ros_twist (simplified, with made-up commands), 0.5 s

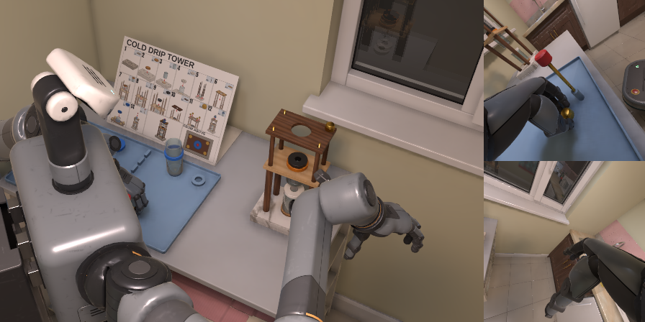R 542 -224 1338, 0 0 -100, 100 0 0, 96, tips 17 -13 122, 29 106 123, 6 107 125, -18 107 121. L 233 473 801, 0 0 -100, -77 64 0, 20, tips 17 -27 124, 25 -67 124, 6 -61 125, -13 -40 66. Base. Camera -14 -780 2315, 30 62 -72, 91 -40 3

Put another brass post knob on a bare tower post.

right_twist: {linear: {x: 0.000, y: 0.000, z: 0.000}, angular: {x: 0.00, y: 0.00, z: 0.00}}
right_gripper: {position: 0.096}
right_thumb: {thumb_x: 0.000, thumb_y: 0.000, thumb_z: 0.000}
right_index: {index_x: 0.000, index_y: 0.000, index_z: 0.000}
right_middle: {middle_x: 0.000, middle_y: 0.000, middle_z: 0.000}
right_ring: {ring_x: 0.000, ring_y: 0.000, ring_z: 0.000}
left_twist: {linear: {x: 0.010, y: -0.006, z: 0.026}, angular: {x: 0.00, y: 0.02, z: 0.02}}
left_gripper: {position: 0.003}
left_thumb: {thumb_x: 0.001, thumb_y: -0.013, thumb_z: -0.004}
left_index: {index_x: 0.000, index_y: 0.007, index_z: -0.002}
left_middle: {middle_x: 0.000, middle_y: 0.009, middle_z: -0.004}
left_ring: {ring_x: 0.000, ring_y: 0.000, ring_z: -0.010}
cmd_vel: {linear: {x: 0.000, y: 0.000}, angular: {z: 0.000}}
